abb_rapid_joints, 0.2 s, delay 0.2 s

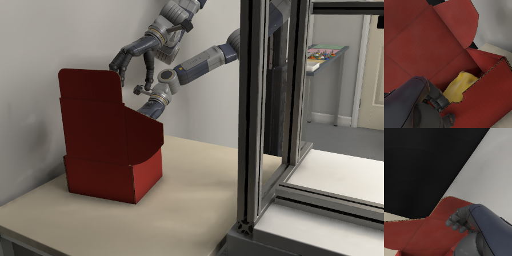R joints 6 47 -42 77 -10 -76 56, 666 -91 314, 31 1 -95, 90 -33 30, 70, tips 15 4 124, 21 88 126, 4 89 125, -12 91 122, -27 90 109. L joints -61 49 53 27 -105 -38 83, 586 -159 101, 34 3 -94, -94 -5 -34, 0, tips 14 -42 122, 17 -55 124, 3 -55 124, -13 -54 122, -27 -57 108. Torso joints 742. Base. Camera 1452 559 549, -81 -49 -34, -51 86 -3
T_ROB_R: MoveAbsJ [5.9,46.8,-41.5,77.4,-10.1,-76.0,56.3], vmax, fine, tool0;
T_ROB_R: g_MoveTo 69.5;
T_ROB_R: Set_thumb [15.0,4.0,124.5];
T_ROB_R: Set_index [20.7,87.8,125.6];
T_ROB_R: Set_middle [3.7,89.2,125.4];
T_ROB_R: Set_ring [-12.4,90.8,121.9];
T_ROB_R: Set_little [-27.0,90.3,108.8];
T_ROB_L: MoveAbsJ [-60.8,49.4,53.4,26.8,-105.3,-37.9,83.5], vmax, fine, tool0;
T_ROB_L: g_MoveTo 0.0;
T_ROB_L: Set_thumb [13.6,-42.5,122.2];
T_ROB_L: Set_index [17.0,-55.3,124.4];
T_ROB_L: Set_middle [3.5,-55.5,123.9];
T_ROB_L: Set_ring [-13.0,-53.7,122.3];
T_ROB_L: Set_little [-27.2,-57.3,108.5];
Set_torso [741.9];
Set_base [0.0,0.0,0.0];

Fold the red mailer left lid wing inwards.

T_ROB_R: MoveAbsJ [4.0,51.8,-43.3,71.9,0.0,-71.8,45.9], vmax, fine, tool0;
T_ROB_R: g_MoveTo 59.1;
T_ROB_R: Set_thumb [15.0,9.7,124.5];
T_ROB_R: Set_index [20.7,82.8,125.5];
T_ROB_R: Set_middle [3.8,84.5,125.3];
T_ROB_R: Set_ring [-12.3,81.6,121.9];
T_ROB_R: Set_little [-27.3,83.2,109.3];
T_ROB_L: MoveAbsJ [-61.0,49.4,53.4,27.0,-105.2,-37.9,83.4], vmax, fine, tool0;
T_ROB_L: Set_thumb [15.6,-60.6,113.6];
T_ROB_L: Set_index [19.5,-38.7,116.9];
T_ROB_L: Set_middle [3.7,-54.5,123.6];
T_ROB_L: Set_ring [-12.8,-52.4,121.8];
Set_base [-0.2,0.0,0.0];
